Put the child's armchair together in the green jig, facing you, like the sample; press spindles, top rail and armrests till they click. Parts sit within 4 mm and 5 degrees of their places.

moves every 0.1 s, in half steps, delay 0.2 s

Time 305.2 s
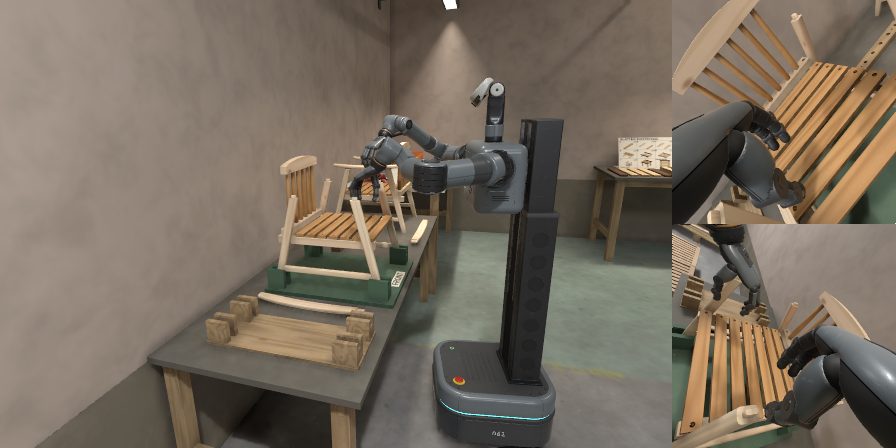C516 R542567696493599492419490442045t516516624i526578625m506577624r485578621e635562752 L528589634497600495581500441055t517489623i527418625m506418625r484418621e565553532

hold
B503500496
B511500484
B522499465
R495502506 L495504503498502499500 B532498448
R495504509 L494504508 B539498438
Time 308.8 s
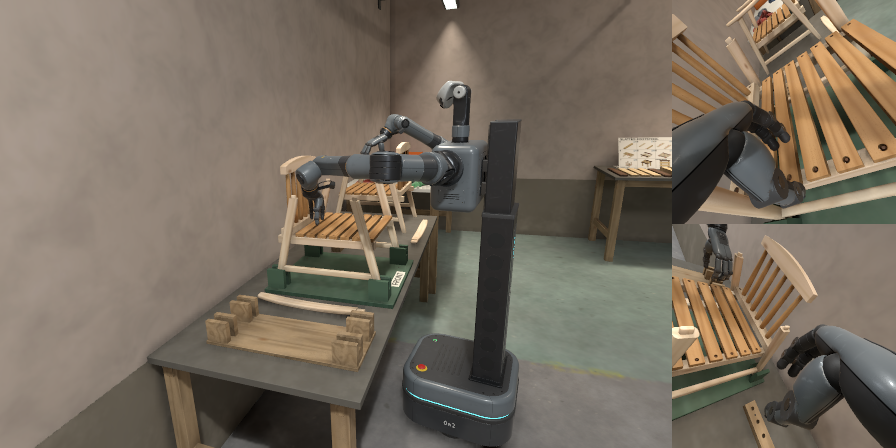C516 R544566738491599494405490471045t516516624i526578625m506577624r485578621e649562761 L479608625500600500488500401055t517489623i527418625m506418625r484418621e535546540

L477572428501518498500
L481582442500514500500
L483590455498512499500
L486596464498510499500
L489600470499506502500e485546518
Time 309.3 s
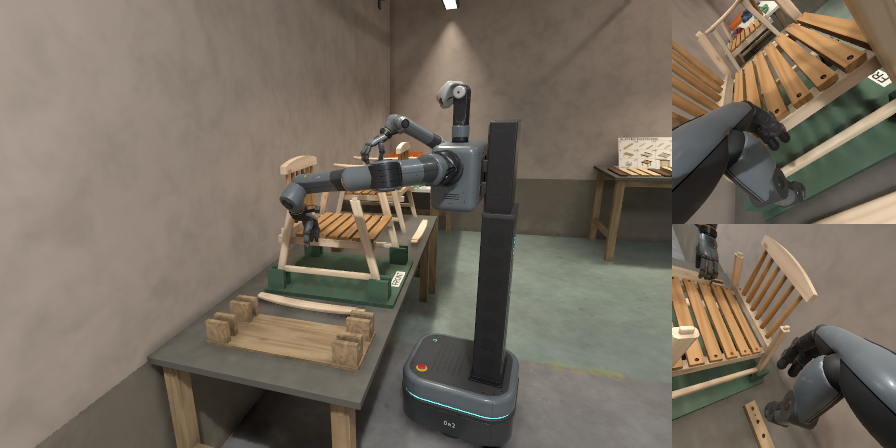C516 R544566738491599495405490471045t516516624i526578625m506577624r485578621e649562761 L472626605502600501470501405055t517489623i527418625m506418625r484418621e534553540

L491600474499504502500e483546523
L494600476499504502500
L495598478500504500500
L495592478500504500500
L497578479
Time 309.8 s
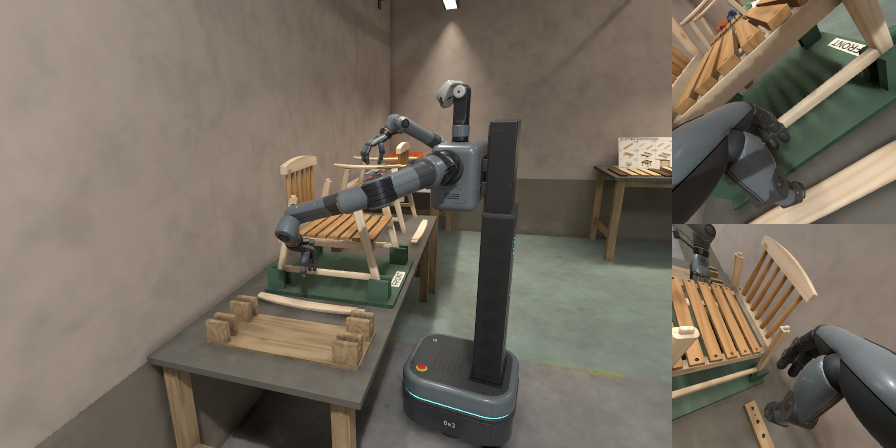C516 R544566738491599495405490471045t516516624i526578625m506577624r485578621e650562761 L469652597503600500464501407055t517489623i527418625m506418625r484418621e529567546

L499560483499502502500
L499534492
L500510497
hold
hold
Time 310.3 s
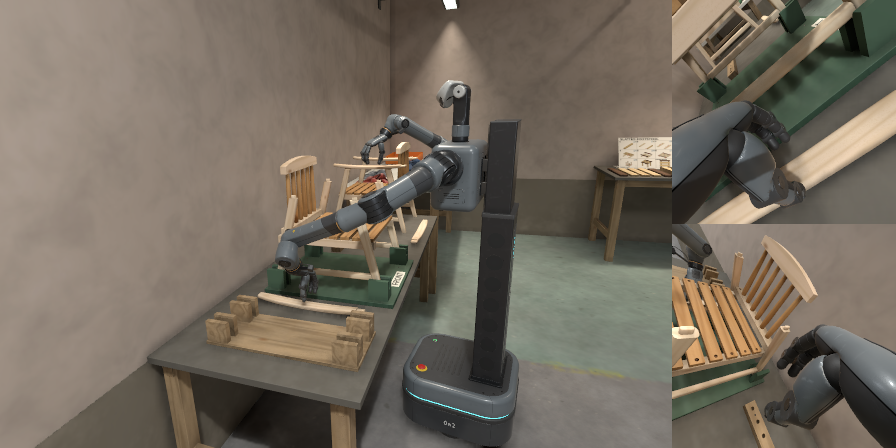C516 R544567738491599495405490471045t516516624i526578625m506577624r485578621e649562761 L469671592503600500462501408055t517489623i527418625m506418625r484418621e528579553

hold
hold
L500520497
L500540497500498500500
L500548500
L500544500
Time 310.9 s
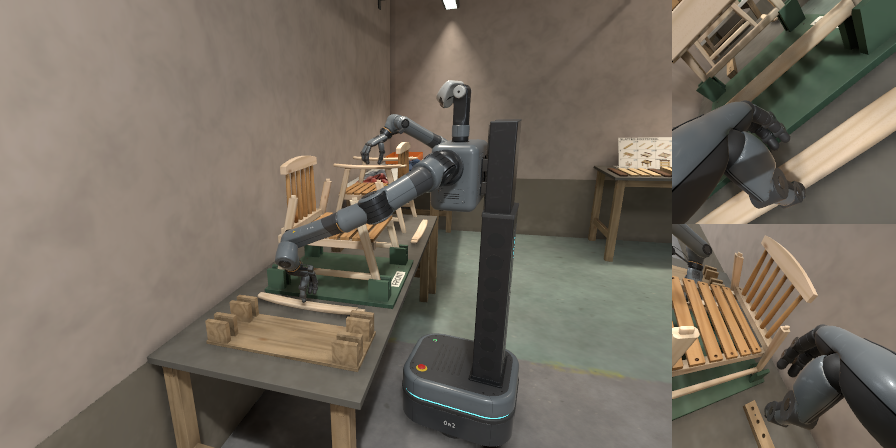C516 R544566738491599495405490471045t516516624i526578625m506577624r485578621e649562761 L468672591502600500462501408055t517489623i527418625m506418625r484418621e528579554

L500528500e494512519
Le496500507
hold
hold
Lt500498500i500503500m500503499r500503500
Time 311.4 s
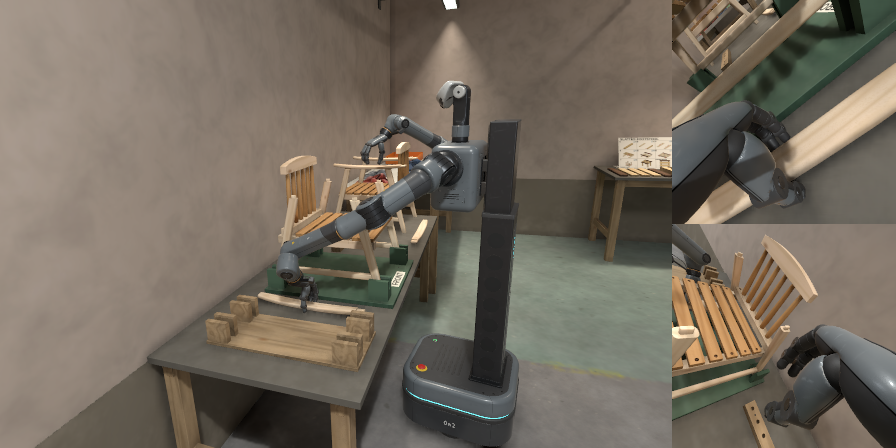C516 R544567738491599495405490471045t516516624i526578625m506577624r485578621e649562761 L468681591502600500462501407055t517489623i527418625m506418625r484418621e526585559

Lt500496500i500505500m500506499r500505500
Lt500496500
Lt500495500i500505500m500505500r500505500
Lt500496500i500505500m500499500r500499500
L500500500t500496500i500505500
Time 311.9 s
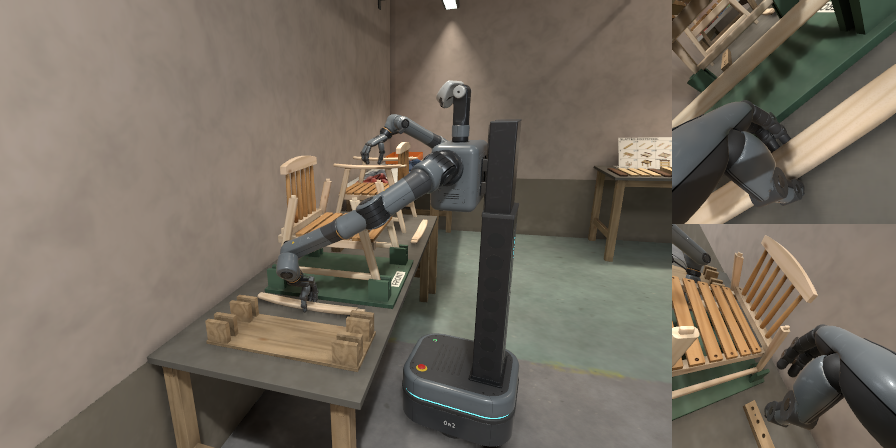C516 R544567738491599495405490471045t516516624i526578625m506577624r485578621e649562761 L469681591502600500462501407047t517486623i526422625m506422624r485422621e527585559

Lt500498500i500501500m500501500r500501500
Lt501491499i500505499m500504500r500501500
Lt501483497i499508498m500506499r500502500
Lt501482497i499510498m500505499r500503500
L500496500t501481497i499511499m500506499
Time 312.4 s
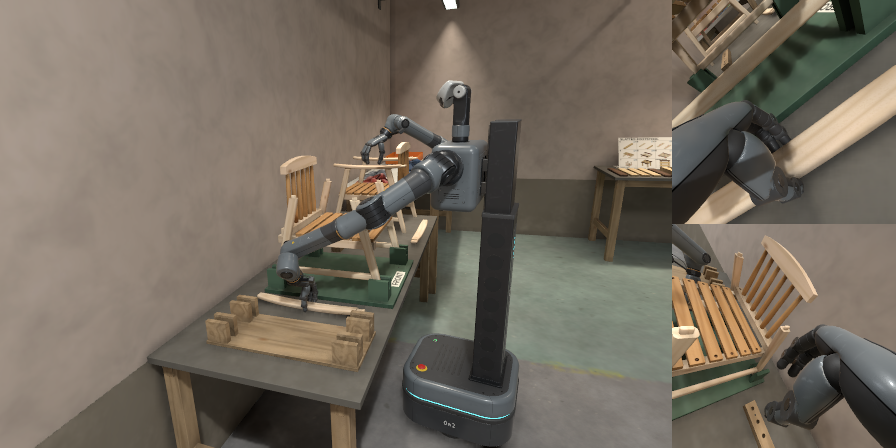C516 R544566738491599495405490471045t516516624i526578625m506577624r485578621e649562761 L468681591502600500462501407042t517483623i526425625m506424624r485423621e527585559

L500478500i499511498
L498460499
L490450499500494500500r500503499
L482448500500486500500
L469448500500478500500
L459448499500472500500
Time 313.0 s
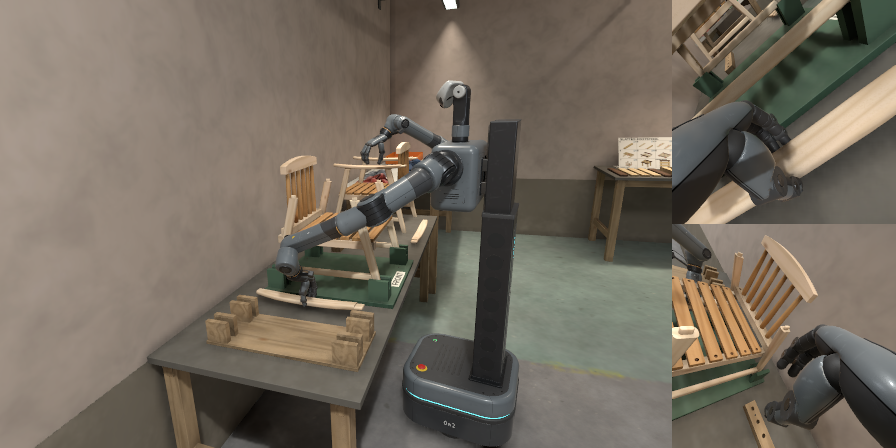C516 R544566738491599495405490471045t516516624i526578625m506577624r485578621e649562761 L468675591502600500464501407041t516483624i526425625m506424625r485424621e527581555

L455450501502468501500e492472494
L452450498502466501500
L452452498500464500500
L450454497500464500500
L450458500500466500500
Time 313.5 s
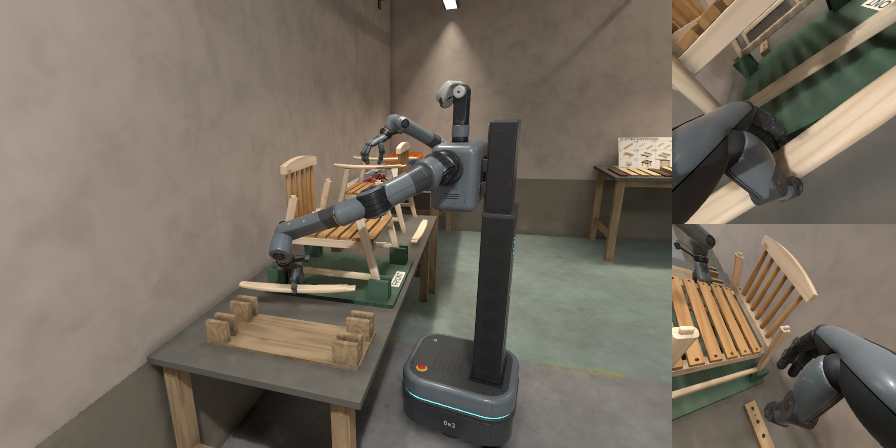C516 R544567738491599495405490471045t516516624i526578625m506577624r485578621e649562761 L457662591502600501489501401041t516483624i526426625m506425625r485424621e526574552

L449462499500464500500
L447472497499464502500
L446478493499466502500
L446482496502466501500
L446486496502466501500
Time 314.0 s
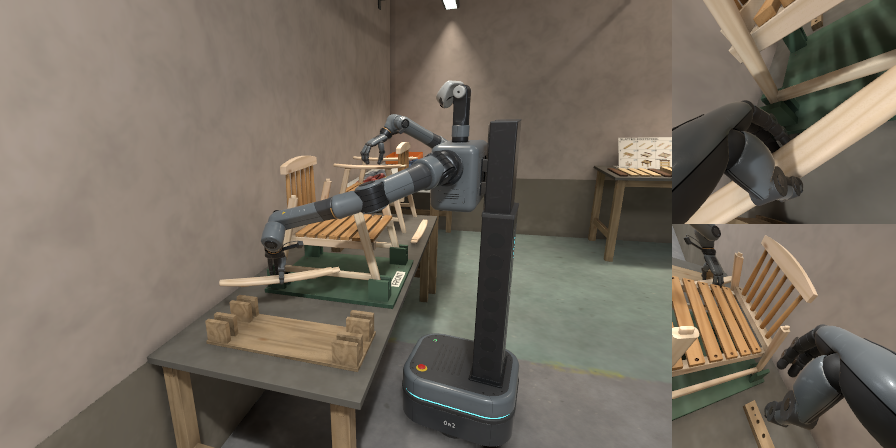C516 R544566738491599495405490471045t516516624i526578625m506577624r485578621e649562761 L443652591502600501523500403041t516483624i526426625m506425625r485424621e525570554

L446486496499466502500t503481496r500502500
L449486496499466502500
L449484496499466502500
L451486496499468502500
L457488498499472502500
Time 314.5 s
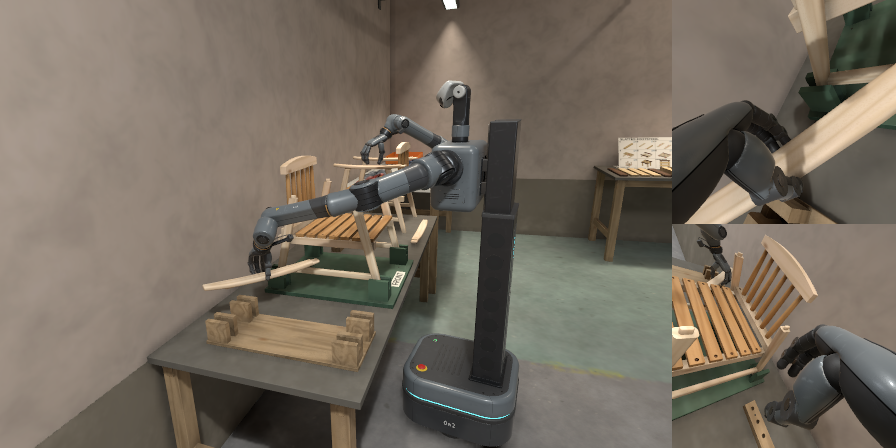C516 R543567738491599495405490471045t516516624i526578625m506577624r485578621e649562761 L428648590502600501553500415041t517483624i526425625m506425625r485424621e521571561

L467492496500478500500
L481494497500488500500
hold
hold
hold
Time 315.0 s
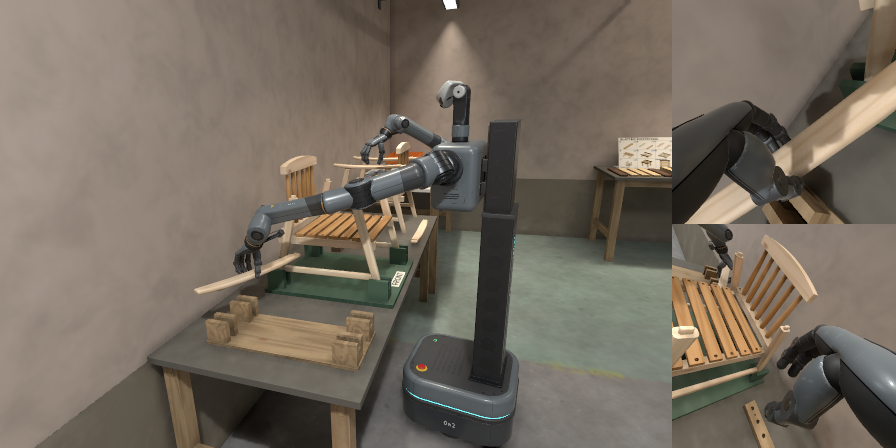C516 R543567738491599495405490471045t516516624i526578625m506577624r485578621e649562761 L418646589501600501571500429041t518482624i526425625m506425625r485424621e517571571

L499498502 B497500505
R502500501 L500498503t500482496m500506498 B487500518
L503496497 B474499535
R508494491 B463499548
L508492488 B457498552
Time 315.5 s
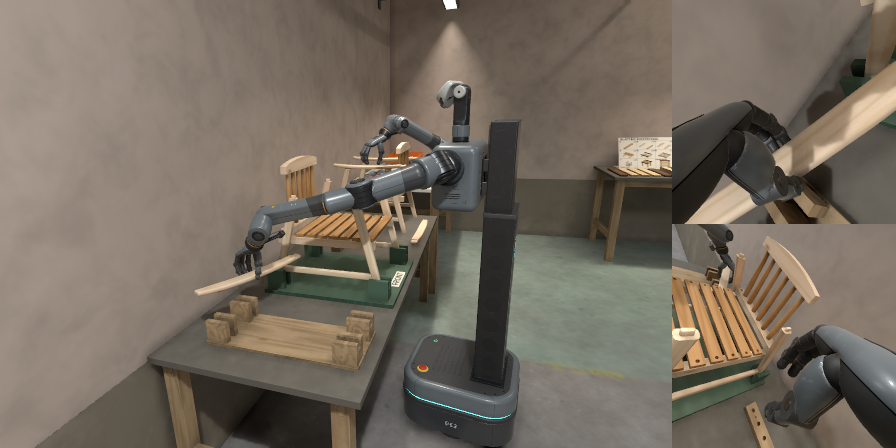C516 R542567736492599494406490469045t516516624i526578625m506577624r485578621e648562760 L420646584502600501572499431041t518482624i526425625m506425625r485424621e520571567

R507494495 L505492497 B455498554
B458499553
R498504506 B466499543
B477500529
L496502505 B490501511
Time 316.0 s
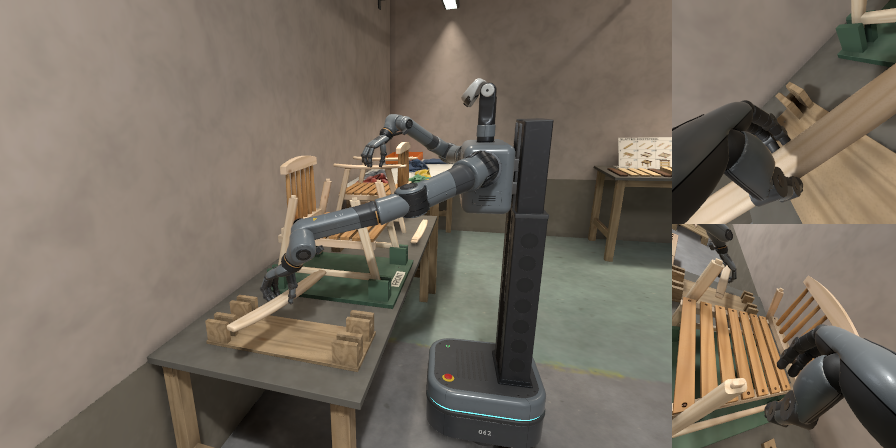C516 R544566705493599493415490449045t516516624i526578625m506577624r485578621e640561754 L457645530501600501585500448041t517483623i526425624m506425624r485424621e557571537

R496504507 L494500510
hold
hold
hold
hold
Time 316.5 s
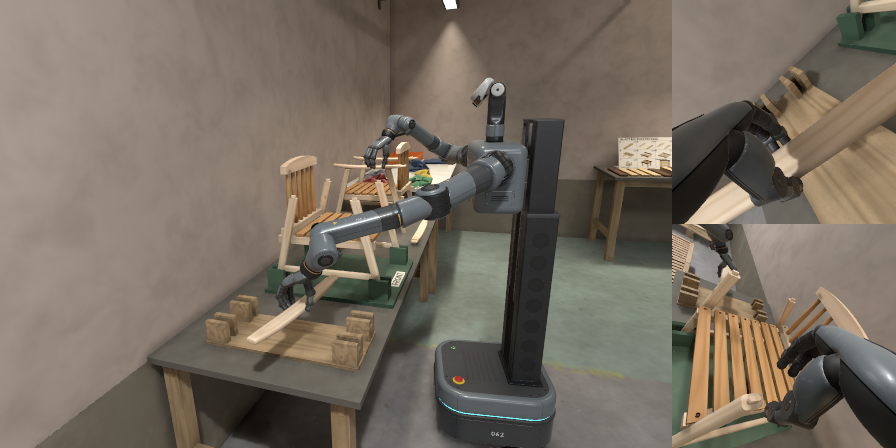C516 R545567700493599492417490445045t516516624i526578625m506577624r485578621e641562752 L467646521501600501588500452041t517483623i526425624m506425624r485424621e567571531

L501498498
hold
hold
Lt502481497
L500496500 B500500500
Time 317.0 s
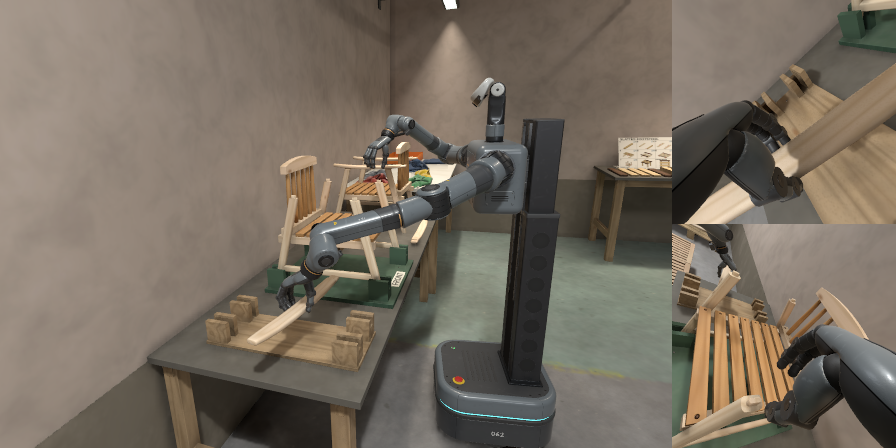C516 R545567699493599492417490445045t516516624i526578625m506577624r485578621e640562752 L468646520501600501588500453041t517483623i526425624m506425624r485424621e568571531

L489496517500494500500
L473496535500488500500
L458496556500482500500
L448492568499476502500
L442488582499472502500
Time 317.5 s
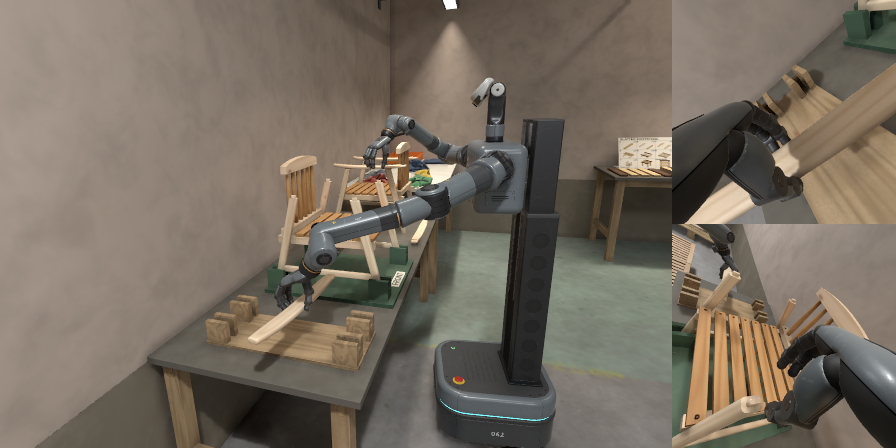C516 R545567699493599492417490445045t516516624i526578625m506577624r485578621e640562752 L465646523501600501590500456041t517483624i526425624m506425624r485424621e567571532

L443482586499470502500
L445472590500466500500
L451464589500464500500
L462454588499464502500
L474446583499466502500e489464517
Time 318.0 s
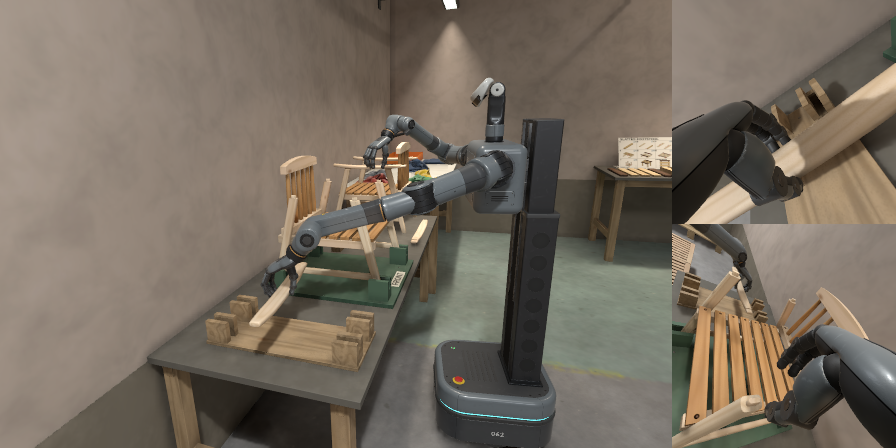C516 R545567699493599492417490445045t516516624i526578625m506577624r485578621e640562752 L451642545501600501598499481041t517483624i526425624m506425624r485424621e560570545

L490434570499466502500
L504424564502468501500
L519414555502470501500
L531408544502472501500
L540406534500474500500
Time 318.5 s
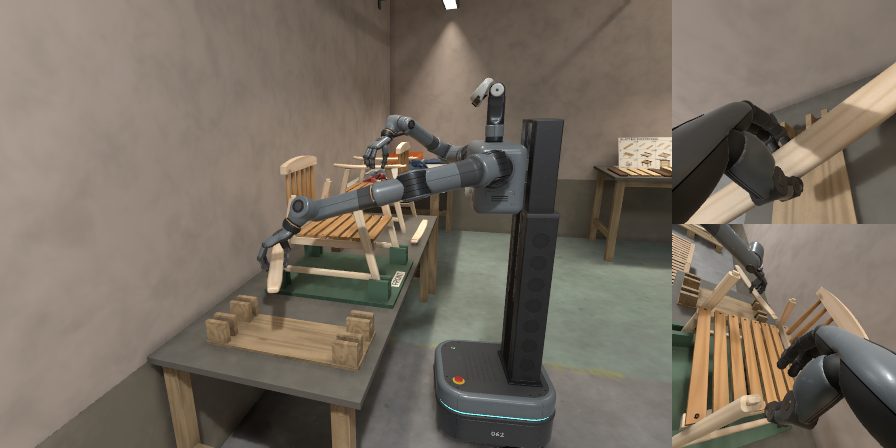C516 R545567699493599492417490445045t516516624i526578625m506577624r485578621e640562752 L445627566500600500599500513041t517483624i526425624m506425624r485424621e557560549

L546404529501476498500e513444472
L550404524501476498500e518444473
L551404520501476498500e515450479
L551404520501476498500e517454483
L553406521501476498500
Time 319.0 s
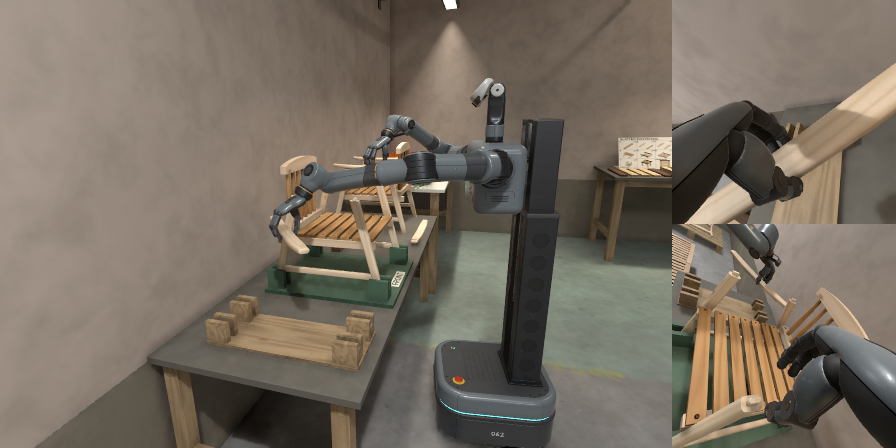C516 R545567699493599492417490445045t516516624i526578625m506577624r485578621e640562752 L456602575499600500593501536041t517483624i526425624m506425624r485424621e560546540

L553414527501474498500
L551420538501474498500
L547436553500472497500
L543448570500470497500
L538462585500468497500e477478567
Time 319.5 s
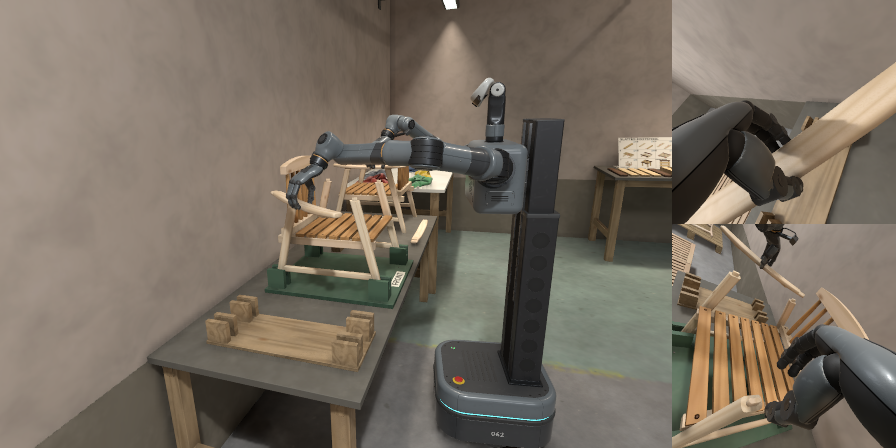C516 R545567699493599492417490445045t516516624i526578625m506577624r485578621e640562752 L469579582498600500582502557041t517483624i526425624m506425624r485424621e563536538

L535476592501464498500e474484580
L529488590501462498500e475492589
L524500583501464498500e479490593
L519508574501464498500e491482592
L515512565500466500500e498482590
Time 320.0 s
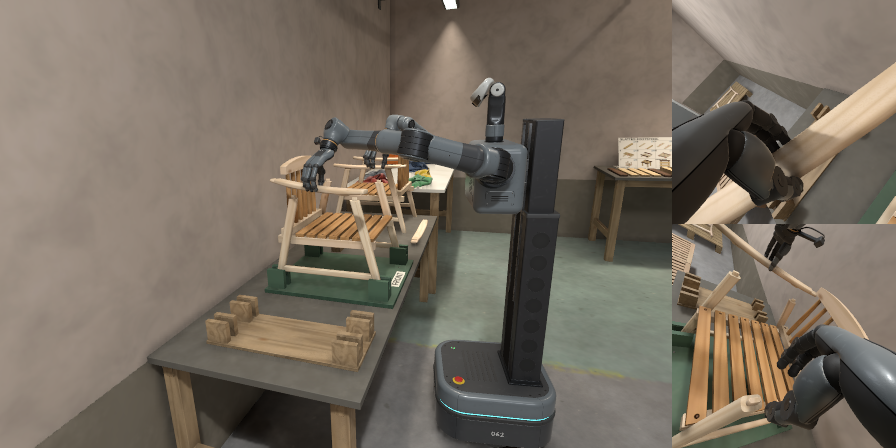C516 R545567699493599492417490445045t516516624i526578625m506577624r485578621e640562752 L479570603498600499560502580041t517483624i526425624m506425624r485424621e558531556

L513514553500472500500e502484578
L510512537500478500500e502490562
L506506521500486500500e503496537
Le501500514
hold
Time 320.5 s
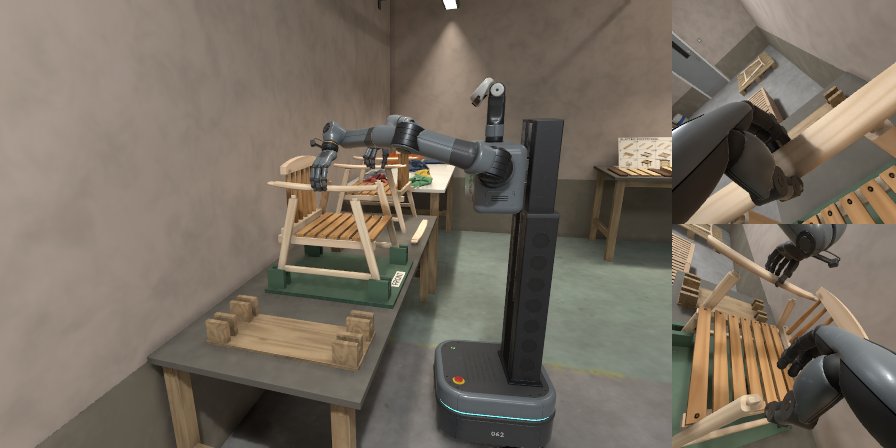C516 R545567699493599492417490445045t516516624i526578625m506577624r485578621e640562752 L483574619499600498535502594041t517483624i526425624m506425624r485424621e557527578

hold
hold
hold
hold
L500496500
hold
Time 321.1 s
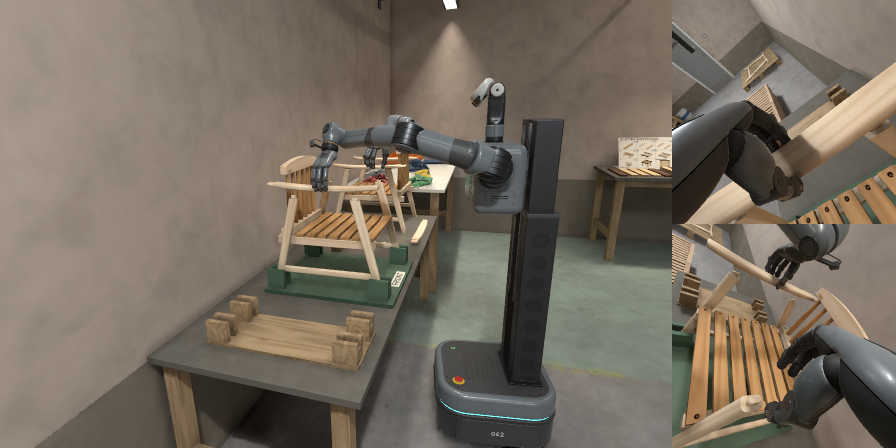C516 R545567699493599492417490445045t516516624i526578625m506577624r485578621e640562752 L483574620499600498533502594041t517483624i526425624m506425624r485424621e557528579

hold
hold
L500506500501500498500
L500516500503500497500
L500522500503502497500
L500522500
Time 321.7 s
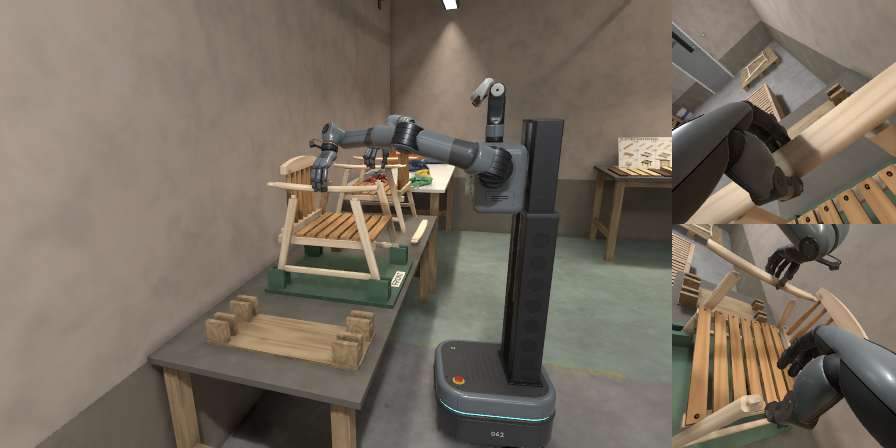C516 R545567699493599492417490445045t516516624i526578625m506577624r485578621e640562752 L483575620499600499533501594041t517483624i526425624m506425624r485424621e557528579

L500520500
L500516500
L500510500
hold
hold
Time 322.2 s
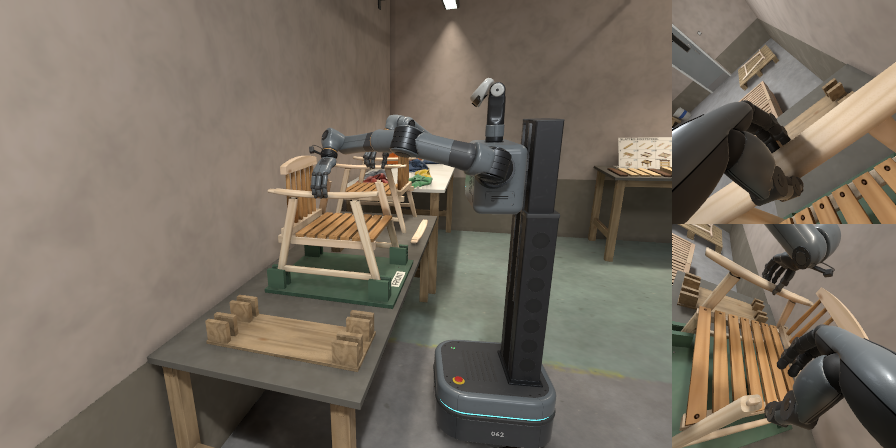C516 R545567699493599492417490445045t516516624i526578625m506577624r485578621e640562752 L483581620501600500534500594041t517483624i526425624m506425624r485424621e556530579

hold
L502504501t503470492i499516497m500509498r500504499
L502510501t505457484i498524494m500513497r500506499
L500514500t505456483i498525493m500513496r500506499
L500518500t505455483i498526493m500515496r500506499
L500524500r500506499
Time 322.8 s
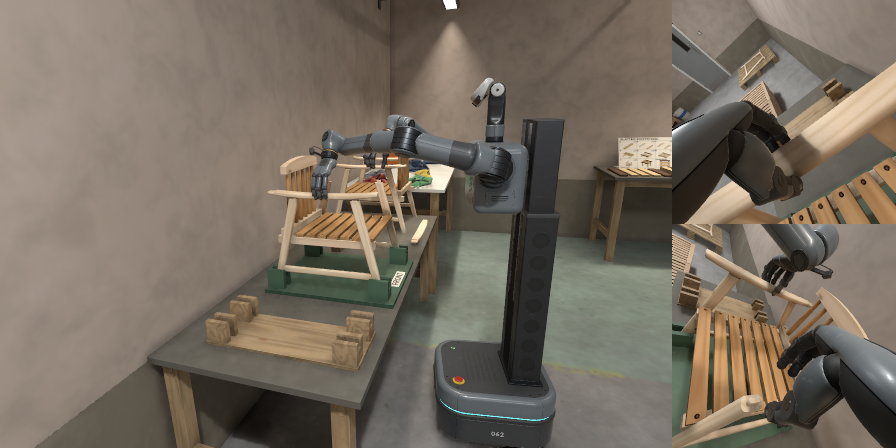C516 R545566699493599492417490445045t516516624i526578625m506577624r485578621e640562752 L483582620500600500534500594040t517482623i526425625m506425624r485425621e556531579

L500528500r500506499
L499530502
L499526502
L499514502
L499500502
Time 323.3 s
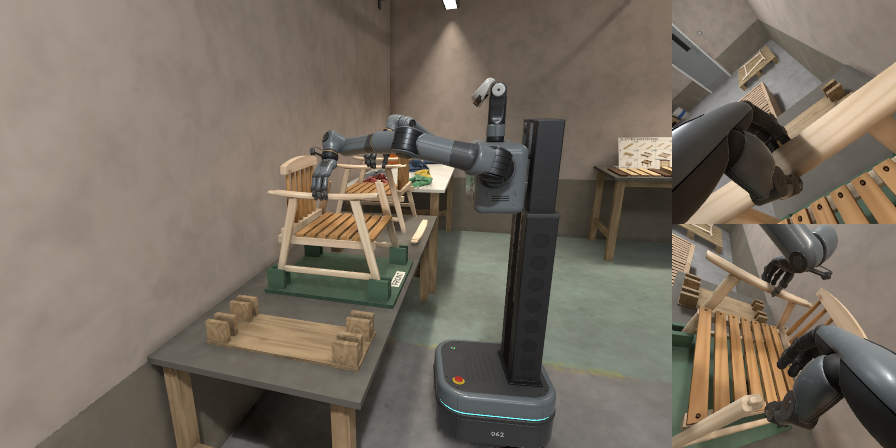C516 R546566699493599492417490445045t516516624i526578625m506577624r485578621e640562752 L483582620499600500534500594040t517481624i526425625m506425624r485425621e556532579

L500498500
hold
hold
hold
hold
L500500500
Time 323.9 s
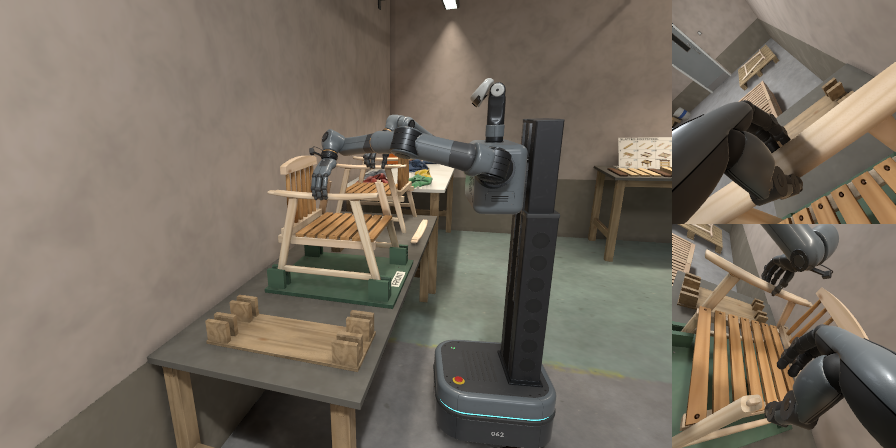C516 R545567699493599492417490445045t516516624i526578625m506577624r485578621e640562752 L483582620500600500534500594040t517481624i526426625m506425625r485425621e556532578

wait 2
R510514513500504500500t500495500i500504500m500505500r500504500 L500502500t502476494i499514497m500508498r500503500
R521528531500508500500 Lt500501500i500501500m500501500r500501500
R531542547501512498500m500504500 Li500499500m500499500r500499500
R535552558500514497500 L502498501t500501500i500498500m500498500r500498500
R539560565500516497500r500501500 L502480501t500501500i500498500m500497500r500497500e502486507
R544562569503516497500 L502460501t500501500i500497500m500497500r500497500e508476506
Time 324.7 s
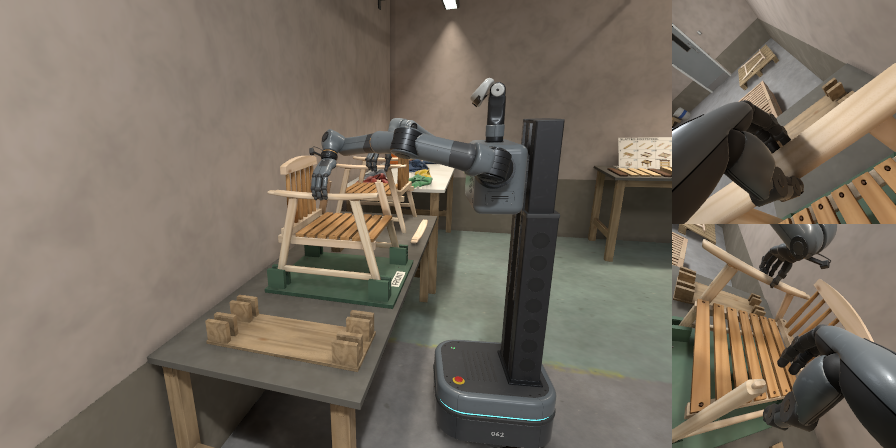C516 R549572705493599493414490449053t516512624i527581625m506582624r484581621e647565752 L483582620500600500534500594043t517484624i526425625m506424625r485424621e556532578

R546562570503516497500 L506446492500506500500t500508500i501492500m500492500r499492500e512462492
R546564570501518496500 L513446482500512500500t500506500i501494500m500495500r499494500e516454472
R545564567501518496500 L520446470500520500500t500503500i500497500m500498500r500498500e517452446
R545564567503516497500 L527446462500526500500i500501500e521456426
R545564567501516498500 L532444456500532500500e525462414
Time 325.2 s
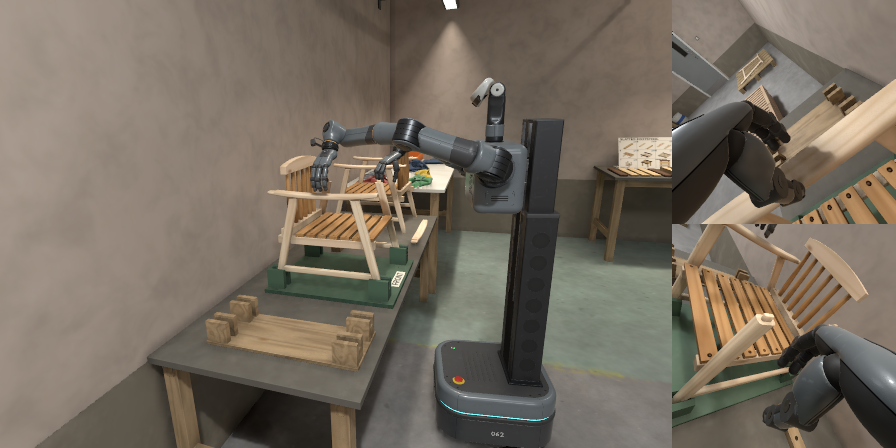C516 R561589723494600493407492463054t516511624i527581625m506582624r484582621e666580747 L484572619501600500538500593056t517490624i527417625m506417625r484417621e558524576

R545564567501516498500 L534442453501534498500t500499500e532466412
R544564569503516497500 L534440453501536498500
R544566571503516497500 L536442452500536500500
R544566569501518496500 L534444453500536500500
R544566569500518497500 L536442452500536500500
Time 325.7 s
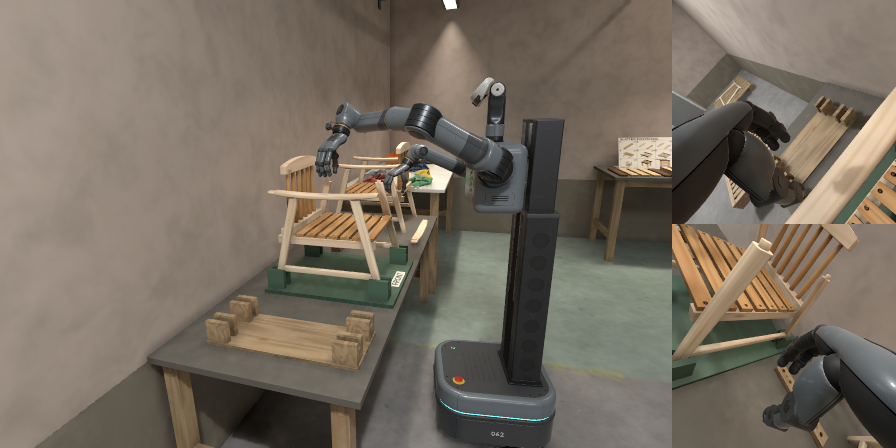C516 R573606742495600495403494478054t516511624i527581625m506582624r484582621e682589737 L492556607501600500563499577055t517489624i527418625m506418625r484418621e566514554

R543564567501516498500 L536442452500534500500
R545564567501516498500 L534442450500534497500
R544566569503518497500 L533442452501536498500
R543566567503518497500 L534444453500536500500
R544566569501516498500 L534444450500536500500e550500453
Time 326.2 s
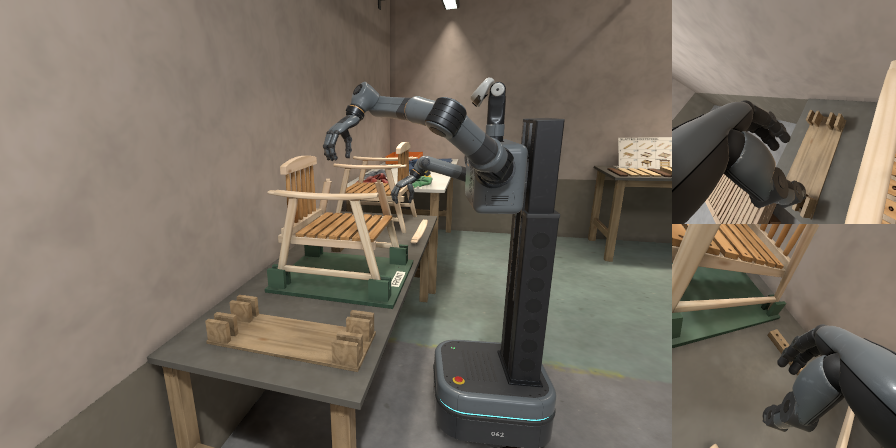C516 R586624760496600496400496493054t516511624i527581625m506582624r484582621e690594729 L502541594501600500585499552055t517489624i527418625m506418625r484418621e577512535

R545566567501516498500e509506489 L534442450500534500500
R544566569501518498500 L534444453500534500500
R544566569503518497500 L533444452498536499500
R544566569503516497500 L531444451500536497500
R544564569501516498500 L532446453501536498500
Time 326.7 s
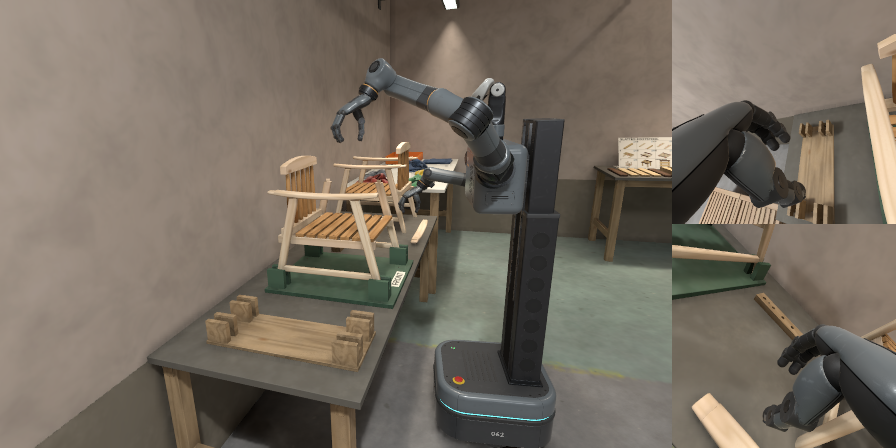C516 R598642778497600497400498509054t516511624i527581625m506582624r484582621e693596725 L511525581501600500598499522055t517489624i527418625m506418625r484418621e590513522

R544564569501518498500 L529452456500532500500
R543564567501518498500 L525458464500528500500
R541564566501516496500 L519466471500522500500
R541560563503516497500 L514474478498516499500
R533550554501514498500 L508486488498508499500
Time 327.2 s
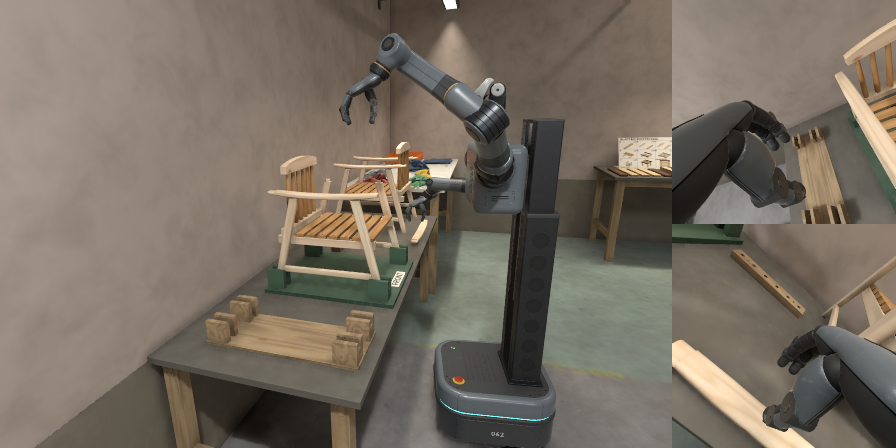C516 R610660797499600497403500525054t516511624i527581625m506582624r484582621e688600725 L519511569501600500600499490055t517489624i527418625m506418625r484418621e598515516

R525538542501510498500
R513520524
R506506508
hold
hold
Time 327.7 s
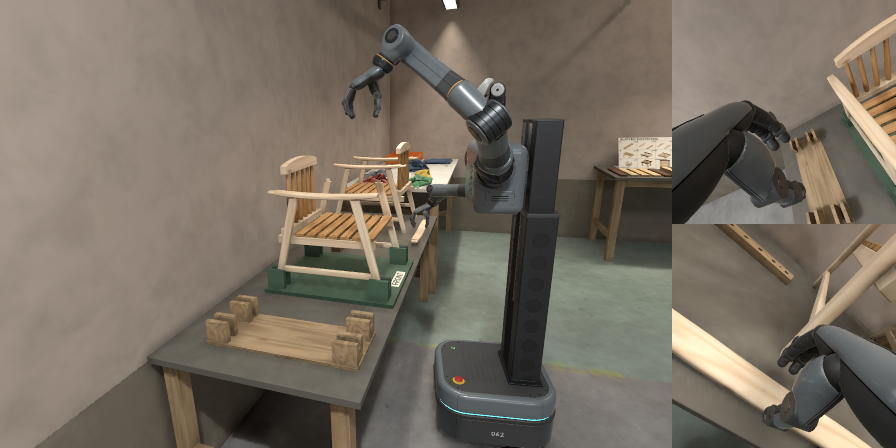C516 R618672809501600498406501535054t516511624i527581625m506582624r484582621e681602728 L521508566501600500599498483055t517489624i527418625m506418625r484418621e599515515

R499518502
R497538503499502502500
R499546502
R500542500500500500500
R500526500
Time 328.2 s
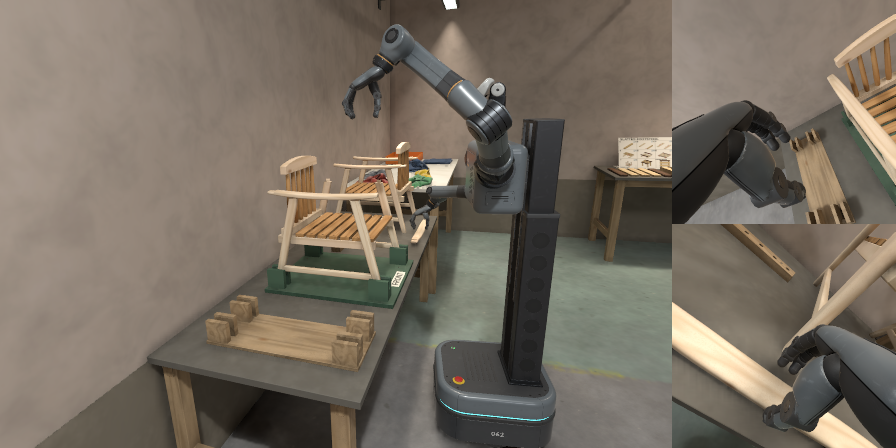C516 R618676809500600498406501535054t516511624i527581625m506582624r484582621e679603729 L521508566502600500599498483055t517489624i527418625m506418625r484418621e599515515

hold
hold
hold
Rt500503500i500498500m500497500r500497500
Rt500505500i500495500m500495500r500495500
hold
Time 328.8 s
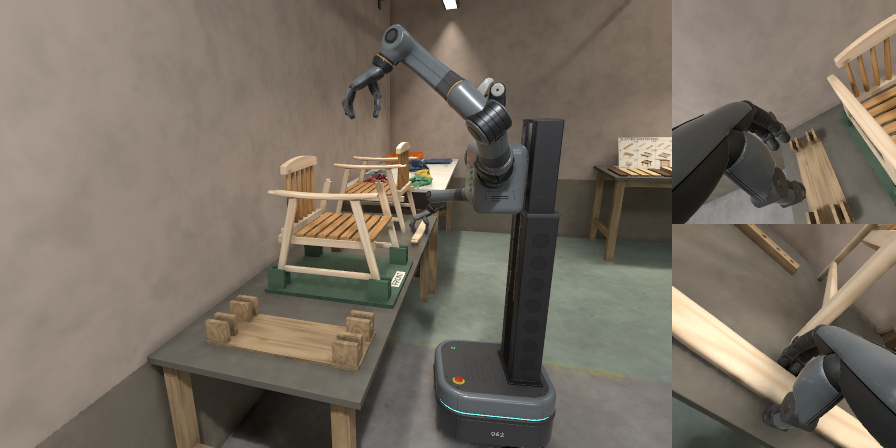C516 R618682810500600498406501535054t516511624i527581625m506582624r484582621e676604729 L521508566502600500599498483055t517489624i527418625m506418625r484418621e599515515

Rt500505500i500495500m500495500r500495500
Rt500504500i499494500m500495500r500495500
Rt500499500i499494500m500495500r500495500
Rt501504499i500497499m500500499r500499500
Rt501513498i500495498m500499499r500499500
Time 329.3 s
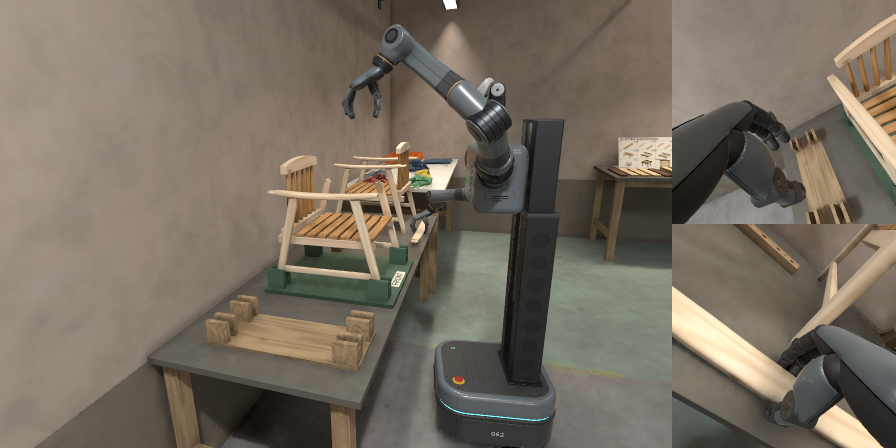C516 R618682810500600498406501535043t516515624i526575625m506576625r485575621e676604729 L520508566502600500599498483055t517489624i527418625m506418625r484418621e599515515

Rt502521496i499493498m500498499r500498500
Ri499491498
R500496500t501519496i499489498m500495499r500497499
R500478500t501519497
R498458499
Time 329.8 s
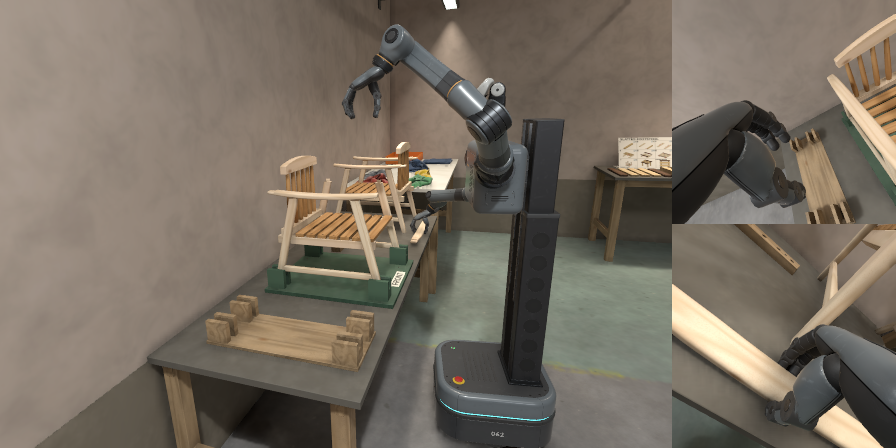C516 R618682810500600498406501535041t517517623i526575625m506576624r485575621e676604729 L521508566502600500599498483055t517489624i527418625m506418625r484418621e599515515

R491446492500502500500
R480440486500506500500
R467434477500508500500
R455432470500512500500
R447428463500514500500
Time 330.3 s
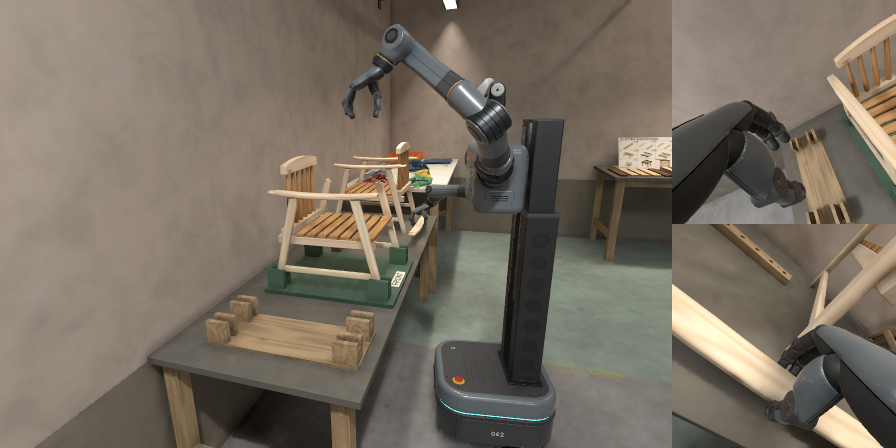C516 R615670808500600498407501538041t517517624i526575625m506575624r485575621e681602728 L521508566502600499599498483055t517489624i527418625m506418625r484418621e599515515

R443426459500514500500
R437426460500516500500
R434430460500518500500
R430432462499518502500
R427434462499520502500
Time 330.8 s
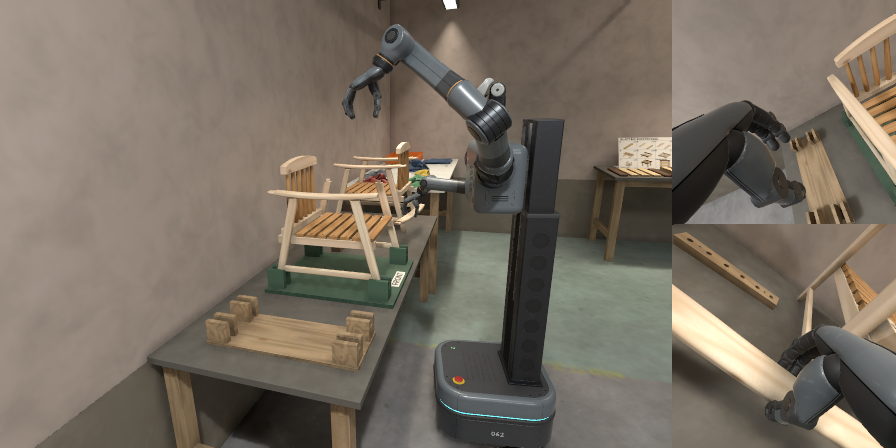C516 R600651798501600498414502550041t517517624i526575625m506575624r485575621e685601726 L521508566502600499599498483055t517489624i527418625m506418625r484418621e599515515

R426438464500522500500
R422440463500522500500
R420444461500522500500
R420444461500522500500
R422446463500522500500
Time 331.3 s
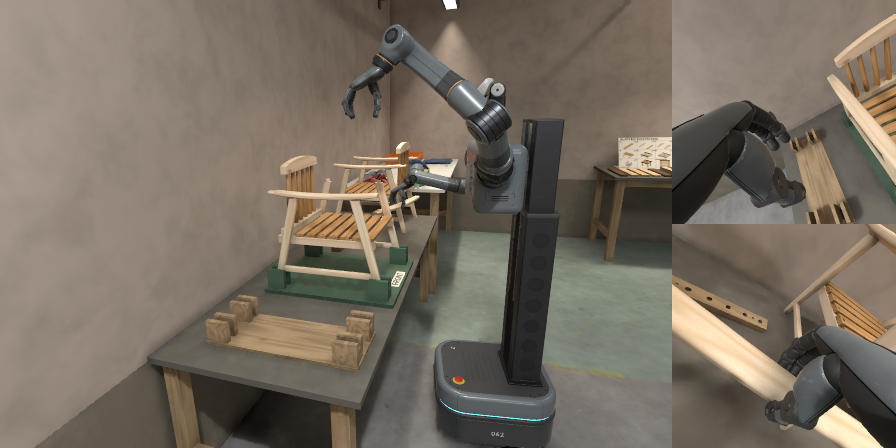C516 R579635788501600499425502566041t517517624i526575625m506575624r485575621e676603730 L521508566502600499599498483055t517489624i527418625m506418625r484418621e599515515

R420444461500522500500
R420446461499522502500
R419444460500520500500
R420444461500520500500
R423444461500520500500
